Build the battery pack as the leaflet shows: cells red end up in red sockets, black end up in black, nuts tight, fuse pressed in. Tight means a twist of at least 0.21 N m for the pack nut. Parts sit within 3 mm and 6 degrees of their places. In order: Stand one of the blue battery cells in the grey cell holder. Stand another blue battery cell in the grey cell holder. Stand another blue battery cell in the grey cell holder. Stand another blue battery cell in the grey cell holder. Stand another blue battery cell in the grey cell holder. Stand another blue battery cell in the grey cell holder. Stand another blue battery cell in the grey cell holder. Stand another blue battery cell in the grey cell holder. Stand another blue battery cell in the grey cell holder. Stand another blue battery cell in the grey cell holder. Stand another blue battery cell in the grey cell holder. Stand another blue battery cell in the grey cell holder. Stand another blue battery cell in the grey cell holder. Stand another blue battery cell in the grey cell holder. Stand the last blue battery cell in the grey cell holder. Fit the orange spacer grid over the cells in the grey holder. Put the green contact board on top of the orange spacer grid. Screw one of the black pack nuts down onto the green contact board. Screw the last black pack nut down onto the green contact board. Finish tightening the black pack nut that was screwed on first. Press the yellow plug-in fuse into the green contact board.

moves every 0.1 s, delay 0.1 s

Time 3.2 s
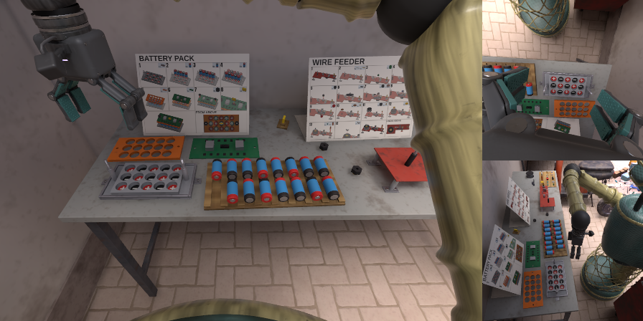C543 R436554342499600500402499521112e556505334

hold
R500498500
R500492500e500492500
R500485499e500484500
R500478499e500479500
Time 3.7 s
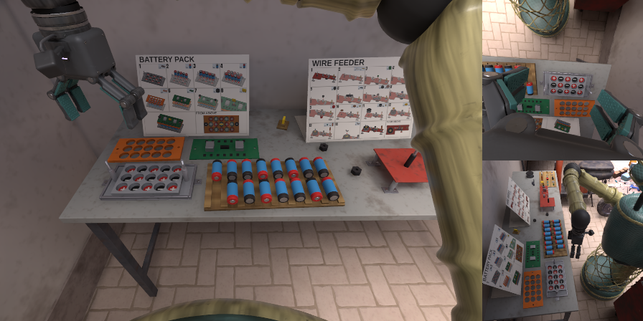C543 R436554342499600500402499521112e556505334

R500474500e499478499
R500476500e499478499
R500478500e500479500
R499480500e500479500
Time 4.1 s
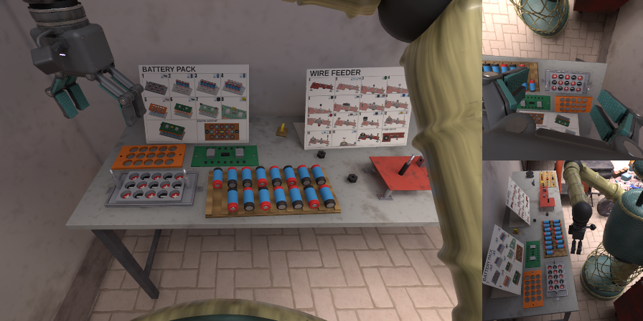C543 R437552342499600500402499521112e556505334

R499479500e500479500
R500479499e500479500
R500480500e500479500
R500481500e500480500
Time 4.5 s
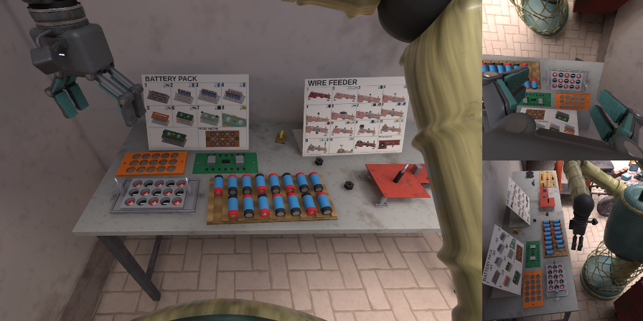C543 R436552342499600500402499521112e556506334

R500481500e500481501
R500485500e501482502
R500493500
hold
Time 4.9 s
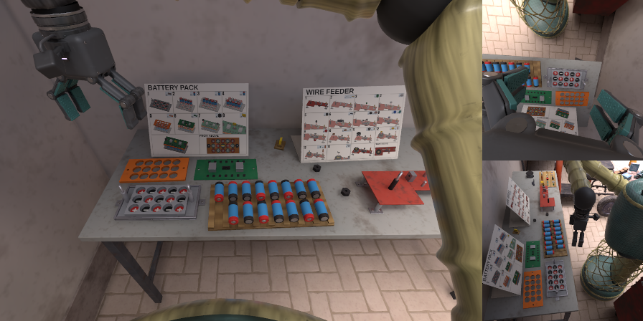C543 R436554342499600500402499522112e556506334

hold
hold
R500499499
R500500499500500500460
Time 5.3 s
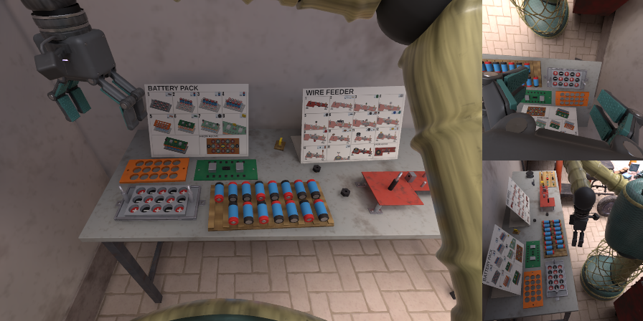C543 R436554342499600500402499521112e556505335

R502504502500503500460
R505510505500507500460
R510521509500515500460
R515532513500522501467
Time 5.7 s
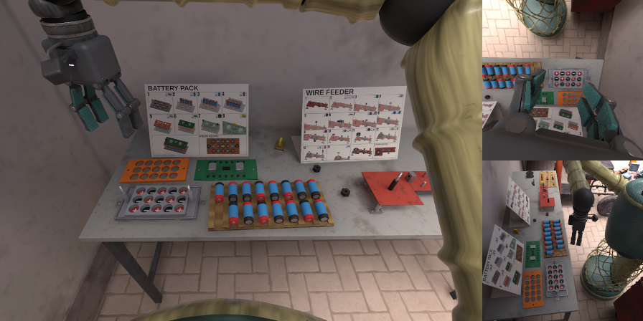C543 R439559344500600500406500533053e559506335

R519540516500527501500
R521544518499531500500
R521546519499532500500
R521546519500532501500
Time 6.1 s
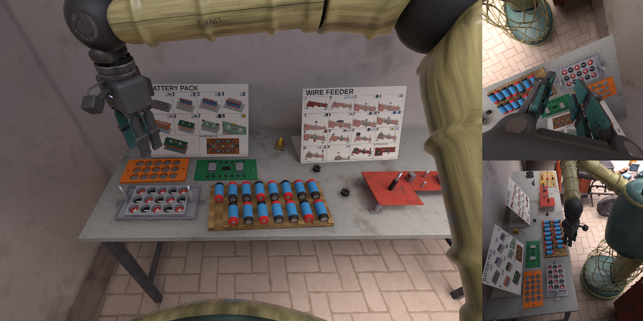C543 R446575351499600499425500566036e564509336

R522546518500532501500
R522545519500532501500
R521546519500531500500
R521545519500532500500
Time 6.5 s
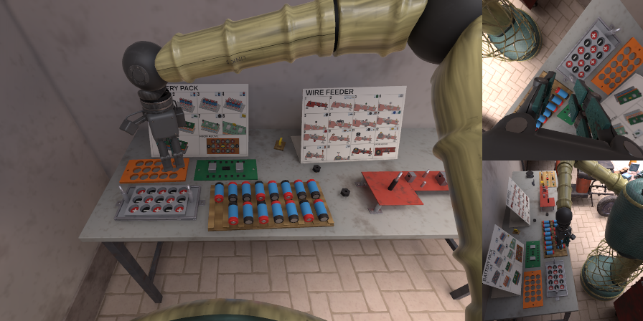C543 R456599360498600499471500596036e572513338

R522540519500532500500
R522533518500532500500
R522522518500532500500e506496497
R521511518500532499500
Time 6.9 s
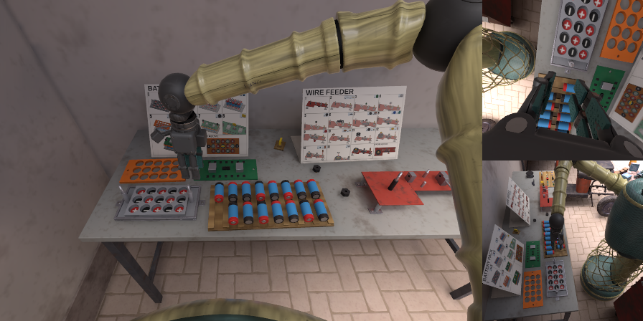C543 R465613367497600499513501599036e575515338

R521503518499531499500
R521500519499531498500
R522500520499532498500
R521500519499532498500
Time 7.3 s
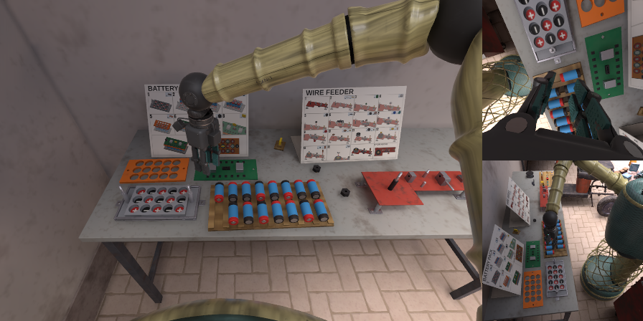C543 R475615377499600498563502578036e578511335

R521499518499532499500
R521499519499532499500
R521502518499531498500
R521505518499531498500
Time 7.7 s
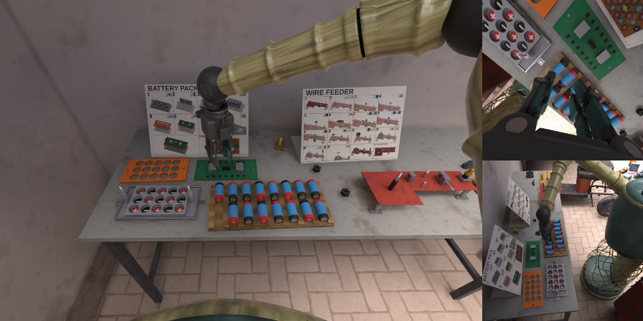C543 R484615385500600496592502539036e580508333

R518514516499527498500
R515524513500522499500e495504503
R509535508500514499500e493510507
R504540504500506499500e493517511
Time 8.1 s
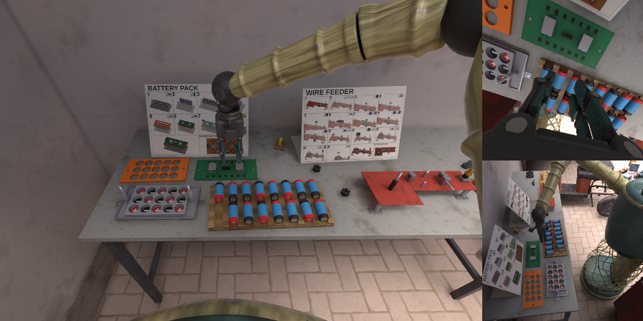C543 R491625391500600495600500506036e579510335

R501541501500502500500e493519512
R500538500
R500528499
R500517500
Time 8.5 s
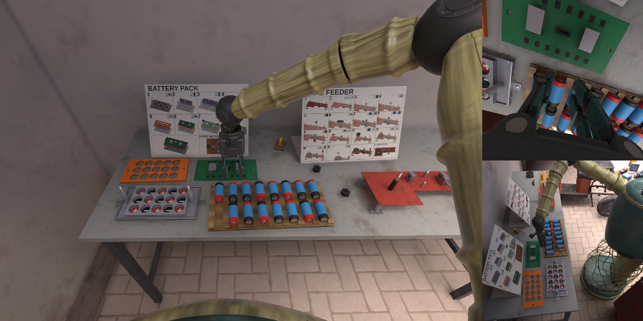C543 R491641391500600494600500505036e576519339

R500508500
hold
hold
hold
hold
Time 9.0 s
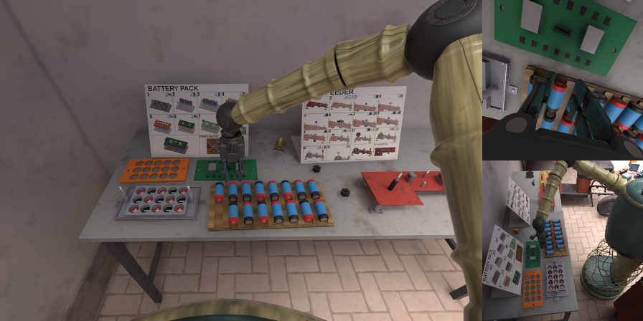C543 R491643391500600494600500505036e576520340

R498507499
R497513499500501500500
R497517499
R499517500
